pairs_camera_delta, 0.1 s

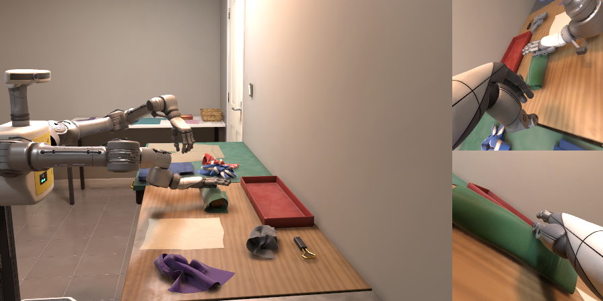R -75 205 1704, 53 81 25, 84 -55 -1, 37, tips 31 107 97, 29 155 105, 5 166 110, -19 156 105. L -208 -6 1919, 0 98 21, -73 -15 67, 31, tips 15 -27 134, 25 -74 135, 7 -74 135, -11 -74 131. Base. Camera 571, 1 -98 -21

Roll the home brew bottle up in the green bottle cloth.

R: position x=+1 y=+4 z=+1 rotation rx=-0.3 ry=-0.1 rz=+0.3 grip=+7 thumb thumb_x=-2 thumb_y=-6 thumb_z=+7 index index_x=+0 index_y=+0 index_z=+0 middle middle_x=+0 middle_y=+0 middle_z=+0 | L: position x=+0 y=+0 z=+0 thumb thumb_x=+0 thumb_y=+0 thumb_z=+0 index index_x=+0 index_y=+0 index_z=+0 middle middle_x=+0 middle_y=+0 middle_z=+0 | base forward=+0 left=+0 turn_left=+0.0
